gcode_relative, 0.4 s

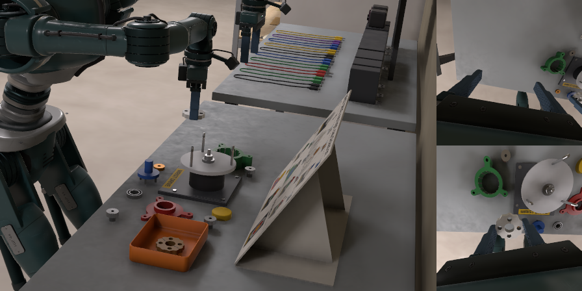R 378 60 974, -1 0 -100, 28 -96 0, 54. L 440 352 1062, 0 0 -100, 0 -100 0, 110. Base. Camera 841 -1533 1540, -22 90 -37, 96 27 8

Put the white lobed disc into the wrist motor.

T1 G91 G1 X53.4 Y-71.1 Z-4.8 A0.2 B0.0 C0.1 S44.8
